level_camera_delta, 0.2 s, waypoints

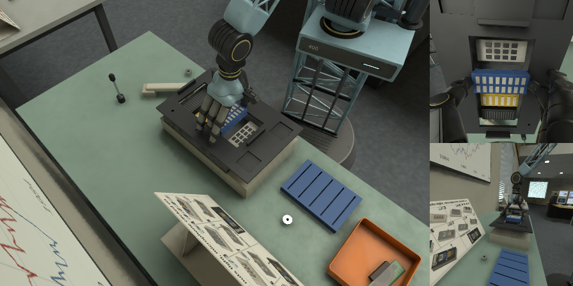R 22 753 600, 0 100 0, -71 0 -70, 113, tips 0 -71 176, 30 100 175, 0 65 178, -30 94 176. Base. Camera 899, -2 84 55, 100 3 0

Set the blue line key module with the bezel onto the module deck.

R500501500501499502485t500538498i500500500m500442489r500500500 B500500500
